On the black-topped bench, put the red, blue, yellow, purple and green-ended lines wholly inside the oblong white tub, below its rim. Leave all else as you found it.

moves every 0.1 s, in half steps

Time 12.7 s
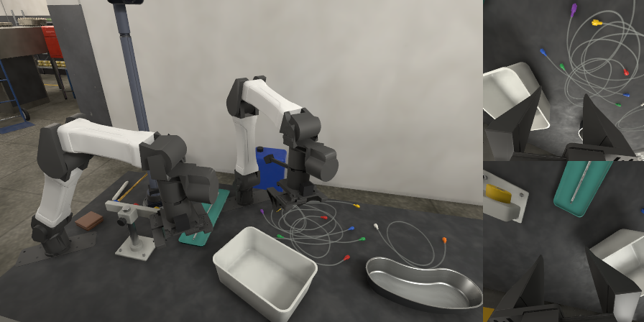C529 R461623371501600502591499541075 L532622398499600499592502539075

L500500500500500500460
R498498499499498497500 L505502503500492500460
R495492497499496493500 L514506504500478500460
R492486494497492488500 L526512510500456500477
R486476491495486482500 L540522514502430501500
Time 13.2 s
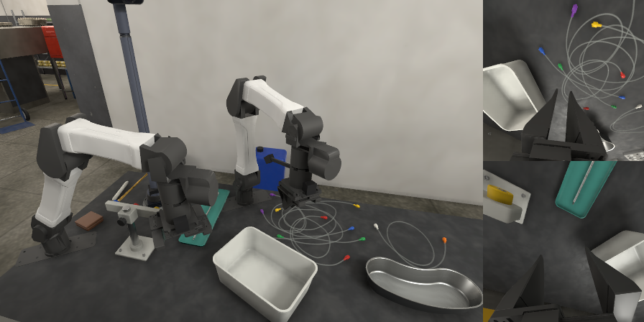C529 R459624372500600502591499541075 L534622399499600499588501547021

R480446482490474473500 L552530516502408501500
R471414469486458465500 L558538514502394501500
R457390455481444460500 L560544513502388501500
R441376446475434459500 L562546514503384499500
R431372445468426461500 L563552512503382499500
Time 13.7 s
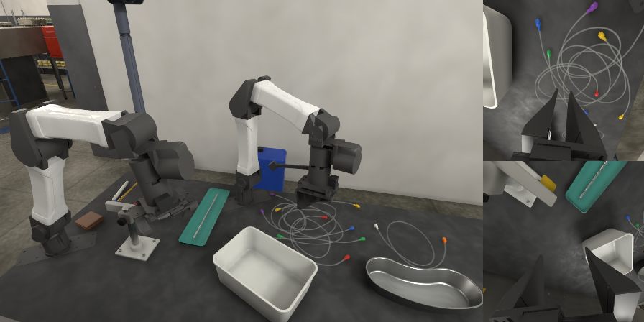C529 R453610367518598497578488561075 L544627403499600499546501589021

R425378447460424463500 L565560513503382499500
R423382453453422469500 L561576511503392499500
R421388452447424473500 L552594507501410498500
R424390449440428476500 L539602501501434498500
R423394446435434483500 L529600496
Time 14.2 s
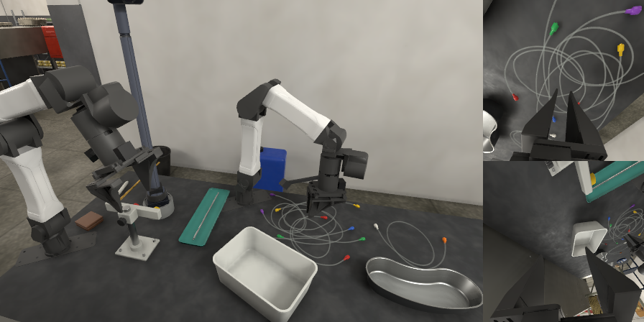C529 R440588360542590485546494589075 L552639407497600501494499600021

R423394442429438487500 L524580491500474496500
R422392439425442491500 L522554490
R425390438420446496500
R426386441419452499500
R433394449424460502500
